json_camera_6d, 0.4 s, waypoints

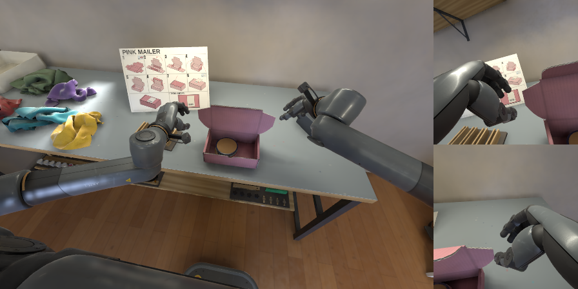R 246 -111 618, -47 27 84, 57 -63 53, 30, tips 17 23 124, 26 70 125, 6 70 124, -13 40 67. L -109 -90 609, 34 4 94, 21 97 -12, 30, tips 17 -23 124, 26 -71 125, 6 -70 124, -13 -40 67. Base. Head 10 50. Camera 609, 0 -64 -77
{"right": {"position": [0.246, -0.111, 0.618], "rotation": [-0.674, -0.726, -0.139, 0.571, -0.631, 0.526], "gripper": 0.030, "thumb": [0.017, 0.023, 0.124], "index": [0.026, 0.070, 0.125], "middle": [0.006, 0.070, 0.124], "ring": [-0.013, 0.040, 0.067]}, "left": {"position": [-0.109, -0.090, 0.609], "rotation": [0.916, -0.238, -0.322, 0.211, 0.971, -0.117], "gripper": 0.030, "thumb": [0.017, -0.023, 0.124], "index": [0.026, -0.071, 0.125], "middle": [0.006, -0.070, 0.124], "ring": [-0.013, -0.040, 0.067]}, "base": [0.000, 0.000, 0.000], "head": [0.174, 0.874]}

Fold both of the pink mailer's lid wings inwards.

{"right": {"position": [0.246, -0.111, 0.619], "rotation": [-0.674, -0.726, -0.139, 0.571, -0.630, 0.526], "gripper": 0.030, "thumb": [0.017, 0.023, 0.124], "index": [0.026, 0.070, 0.124], "middle": [0.006, 0.069, 0.124], "ring": [-0.013, 0.041, 0.067]}, "left": {"position": [-0.115, -0.141, 0.647], "rotation": [0.821, -0.483, -0.305, 0.286, 0.810, -0.512], "gripper": 0.030, "thumb": [0.017, -0.023, 0.124], "index": [0.026, -0.071, 0.125], "middle": [0.006, -0.070, 0.124], "ring": [-0.013, -0.041, 0.066]}, "base": [0.000, 0.000, 0.000], "head": [0.175, 0.874]}
